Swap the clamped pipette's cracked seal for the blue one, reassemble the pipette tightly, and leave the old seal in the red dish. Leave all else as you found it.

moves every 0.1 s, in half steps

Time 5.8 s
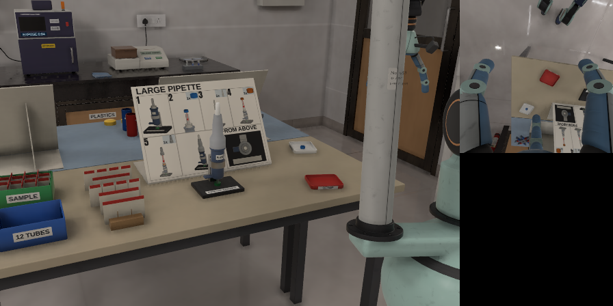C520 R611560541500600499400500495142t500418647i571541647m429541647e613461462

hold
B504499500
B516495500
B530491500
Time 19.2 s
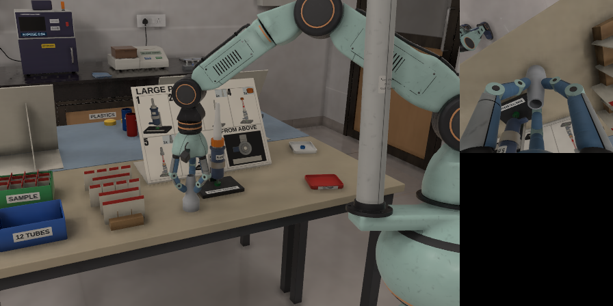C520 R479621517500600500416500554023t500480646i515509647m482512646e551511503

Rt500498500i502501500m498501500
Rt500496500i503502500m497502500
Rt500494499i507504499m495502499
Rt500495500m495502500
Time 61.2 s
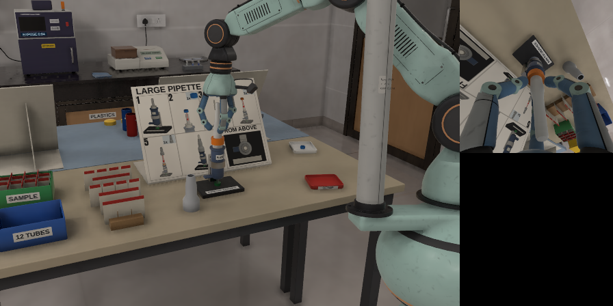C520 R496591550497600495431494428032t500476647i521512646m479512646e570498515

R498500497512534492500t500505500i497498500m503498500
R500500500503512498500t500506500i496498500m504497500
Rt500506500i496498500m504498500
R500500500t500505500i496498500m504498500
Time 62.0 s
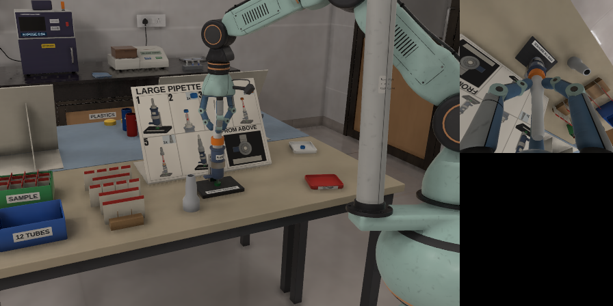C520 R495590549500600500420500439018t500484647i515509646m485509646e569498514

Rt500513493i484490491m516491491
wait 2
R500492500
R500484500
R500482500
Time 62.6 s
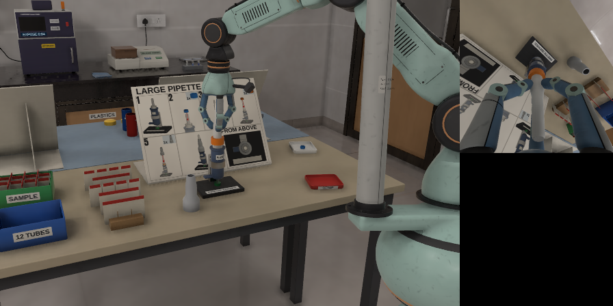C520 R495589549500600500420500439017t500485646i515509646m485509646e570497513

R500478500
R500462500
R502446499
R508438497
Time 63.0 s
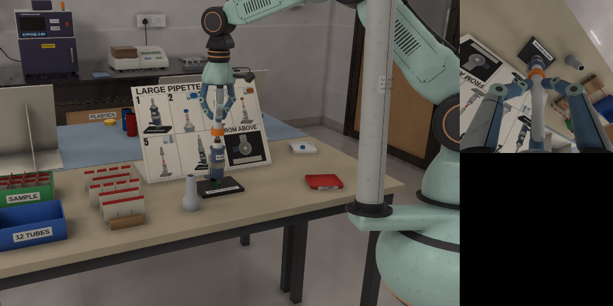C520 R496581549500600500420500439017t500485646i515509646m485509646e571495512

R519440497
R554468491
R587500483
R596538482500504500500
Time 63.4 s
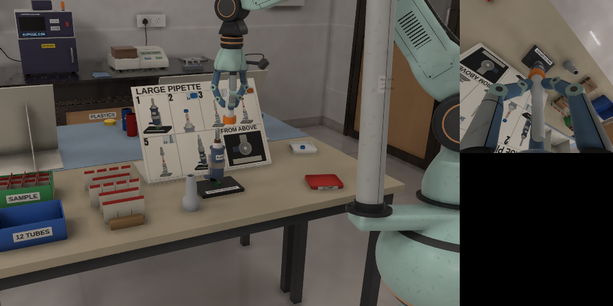C520 R507574547499600500420500439017t500485646i515509646m485509646e582486509

R588570485500508500500
R575590487499510498500
R567600489499510498500
R556608490501510497500
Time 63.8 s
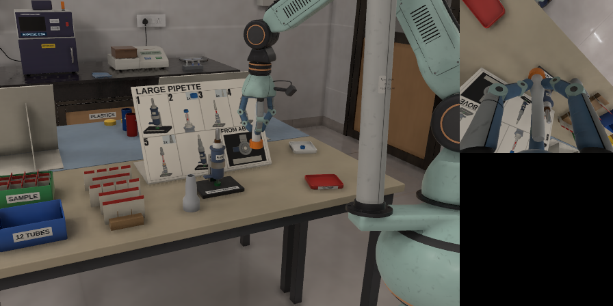C520 R522590544499600500417499444017t500485646i515509646m485509646e589483509

R541610492502508499500
R523610495500504500500
R509600499
R502574499
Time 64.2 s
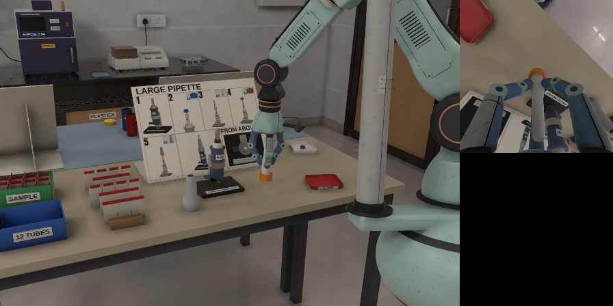C520 R530616543500600500415500448017t500485646i515509646m485509646e583489515

R500546500
R500528500
R500524500
R500522500
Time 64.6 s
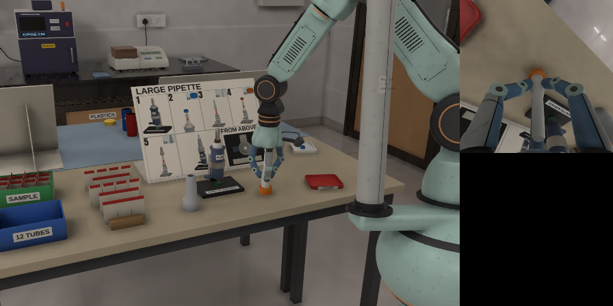C520 R530624543500600500415500448017t500485646i515509646m485509646e579493518

R500518500
R500512500
hold
hold
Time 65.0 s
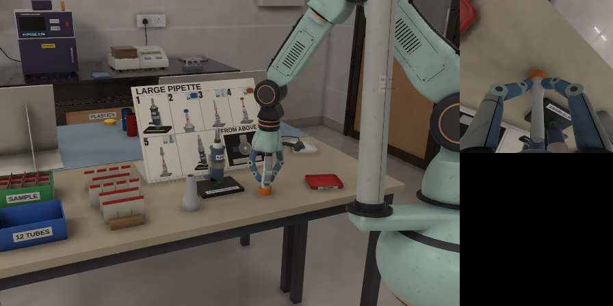C520 R530627543500600500414500448019t500484646i516509646m485509646e578495519

Rt500506497i492495496m508495496
Rt500501500i499500500m501500500
Rt500498500i502501500m498501500
Rt500496500i503502500m497502500
Rt500493500i505503500m495503500
Rt500493500m495503500
Rt500496500i502501500m498501500
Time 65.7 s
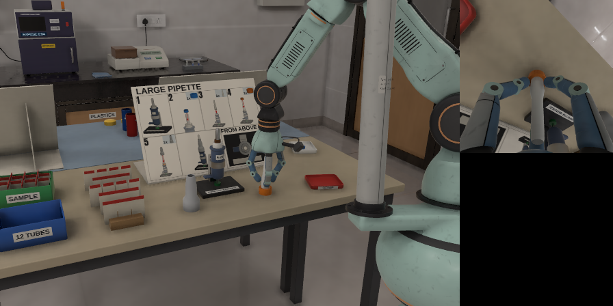C520 R530627543500600500415500448030t500477646i520512646m480512646e577495519

hold
R500488500t500499500i501500500m499500500
R500468500
R500440500
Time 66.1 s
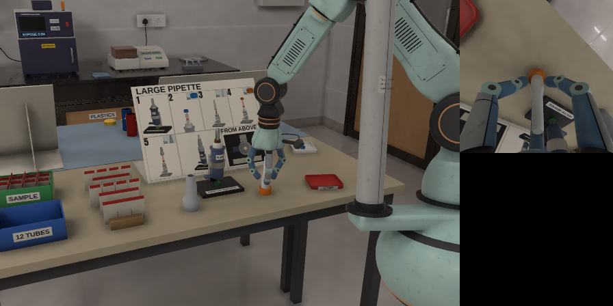C520 R530624543500600500415500448033t500476646i521512646m479512646e579493518

R500412500
R498394501
R494386502
R478390503
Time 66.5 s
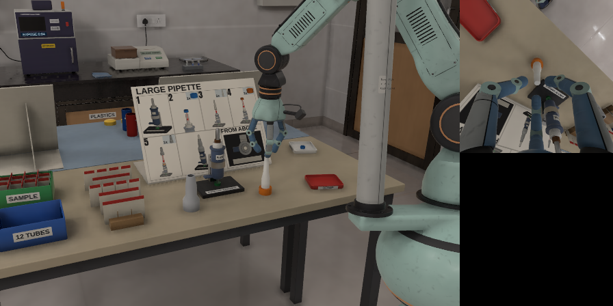C520 R529602543499600501415500448034t500475646i522512646m478512646e589483510

R454398506
R431412512
R412426515499496498500
R404454518500492500500
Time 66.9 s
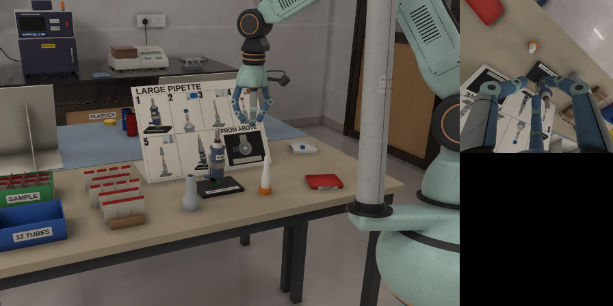C520 R516582546500600500415500447034t500475646i522512646m478512646e587484508

R395484519500488500500
R410514516500486500500t500502500i498499500m502499500
R438536512500490500500t500505498i494496497m506497498
R467550508t500501500i498499500m501500500
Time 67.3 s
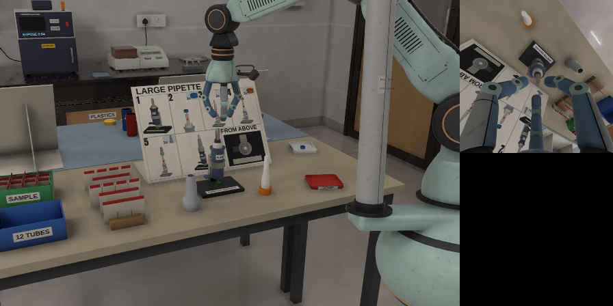C520 R497582549501600500420501440029t500477646i520511646m480511646e572494512

R485558503t500504499i495497499m504498499
R496554501t500499501i501501501m500500501
R500548500t500503499i496498498m505497498
R500534500t500498501i503502501m498501501
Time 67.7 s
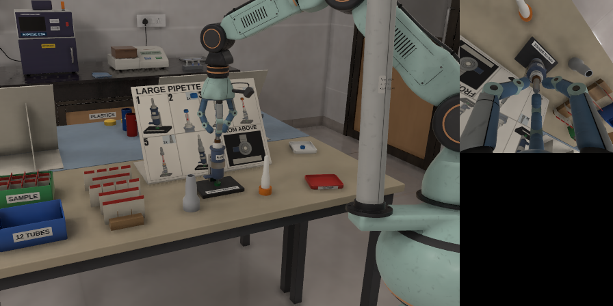C520 R495594549500600500420500440024t500479646i517510645m483510645e568499514

R500526500
R500518500i503502502
R501516502
R501512502t500505500i496498500m503498500
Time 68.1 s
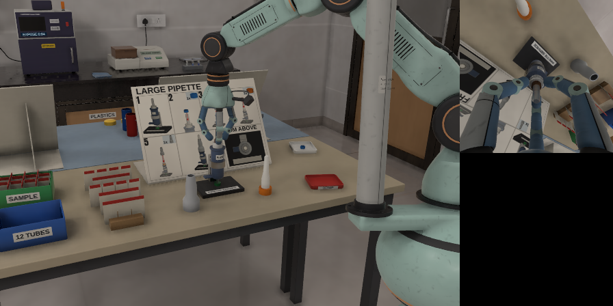C520 R495599549500600500420500440029t500478646i519511647m481511646e567500515

R500506500
Rt500505500i496497500m504498500
Rt500505500i496498500m504498500
Rt500505500i496498500
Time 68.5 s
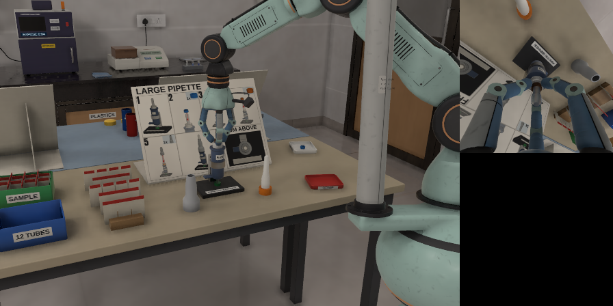C520 R495599549500600500420500440019t500483647i515509647m485509646e567500515

Rt500499500i500500499m504498500
Rt500502499i496498498m503498499
Rt500505497i493496496m506496496
Ri493496497m506496496
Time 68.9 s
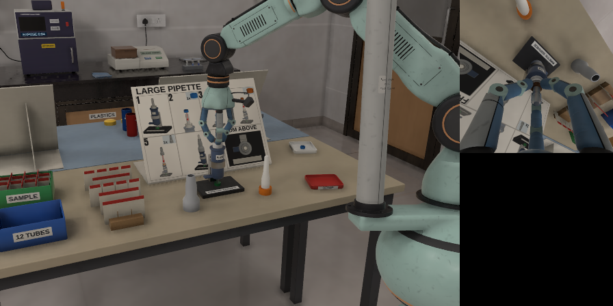C520 R495599549500600500420500440015t500485646i514508646m486508646e567500515

Rt500506497i492495496m507496496
Rt500505498
Rt500506498i491495496m508496496
Ri490494495m509495495
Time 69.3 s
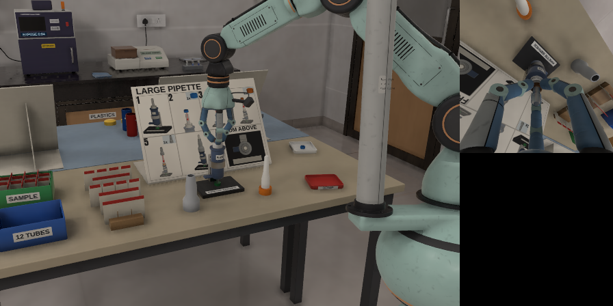C520 R495599549500600500420500440014t500486646i513508646m486508646e567500515

R500500500t500507497i489494495m511495495
R500496500
R500492500
R500488500
R500482500
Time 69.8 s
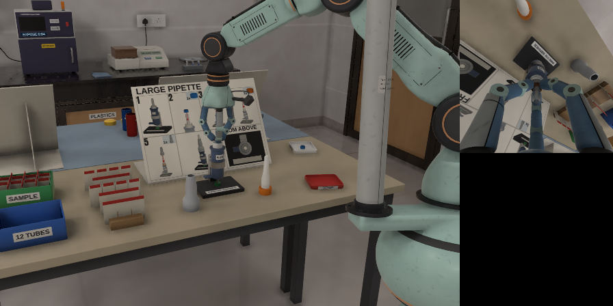C520 R495598549500600500420500440013t500486646i512508646m487508646e568500515

R500478500
R500470500
R500458500
R500448500
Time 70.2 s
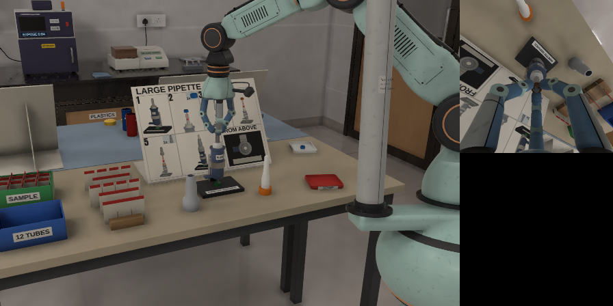C520 R495591549500600500420500440013t500486646i512508646m487508646e569498514

R503448501
R516456502
R537466505
R565484508
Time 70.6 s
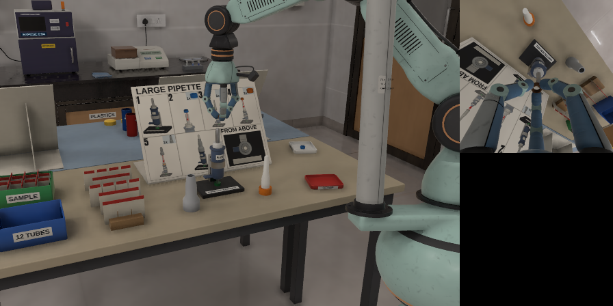C520 R499581550500600500420500440013t500486646i512508646m487508646e574493512

R594502512
R613516514500508500500
R617526514500524500500
R617532514500536500500
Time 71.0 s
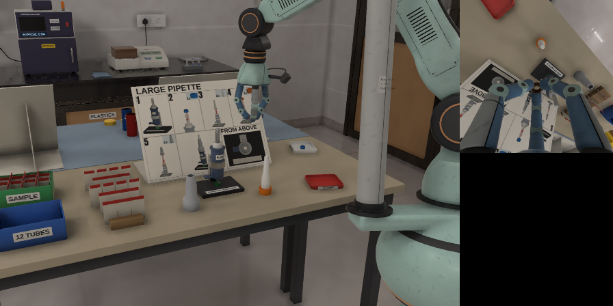C520 R522584553499600500415500447013t500486646i512508646m487508646e590483511

R614536513499544498500
R611544513499548498500i489494494m509495496
R607552513499548498500
R603562514499538498500
